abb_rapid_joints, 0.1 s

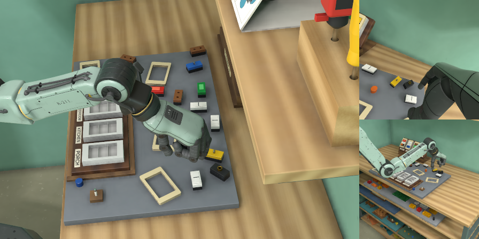R joints 29 24 90 6 -77 0, 668 -272 119, 4 9 -99, 90 -44 -1, 36, tips 20 17 149, 20 92 150, 8 52 90, -13 48 80. Torso joints 687. Camera 460 -1171 1071, 16 72 -68, 96 -26 -5
MoveAbsJ [29.1,23.8,89.8,6.4,-77.3,-0.1], vmax, fine, tool0;
g_MoveTo 35.6;
Set_thumb [19.8,17.2,148.8];
Set_index [19.8,91.6,150.1];
Set_middle [8.0,52.3,89.8];
Set_ring [-13.4,47.9,79.5];
Set_torso [686.7];

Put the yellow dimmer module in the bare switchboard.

MoveAbsJ [23.7,26.6,82.6,1.1,-71.8,10.1], vmax, fine, tool0;
g_MoveTo 36.1;
Set_thumb [19.8,18.0,148.9];
Set_index [19.6,93.9,150.3];
Set_middle [8.0,52.4,89.6];
Set_ring [-13.4,47.6,80.0];
